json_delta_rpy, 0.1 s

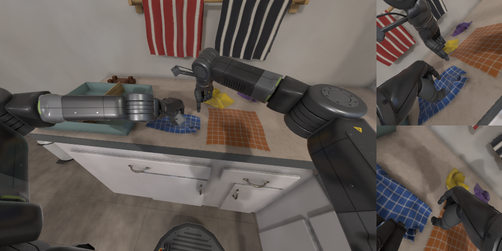R 578 32 82, -17 0 -99, 99 1 -17, 25, tips 15 19 124, 15 74 125, 7 44 75, -10 40 66, -21 39 59. L 482 108 80, 28 -10 -96, -91 30 -29, 15, tips 16 -27 124, 15 -71 125, 6 -43 73, -10 -40 66, -21 -39 59. Base. Head 8 42. Camera 94 13 427, 71 10 -70, 14 -99 0

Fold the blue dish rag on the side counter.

{"right": {"position": {"x": -1.5, "y": -3.7, "z": 6.2}, "rotation": {"roll": -0.1, "pitch": -1.1, "yaw": 1.0}, "grip": 0.28}, "left": {"position": {"x": -1.8, "y": 17.2, "z": 5.8}, "rotation": {"roll": 0.2, "pitch": 1.6, "yaw": 1.3}, "grip": 0.26, "thumb": {"thumb_x": 0.2, "thumb_y": 2.5, "thumb_z": 0.4}, "index": {"index_x": -0.4, "index_y": -2.1, "index_z": -0.2}}}
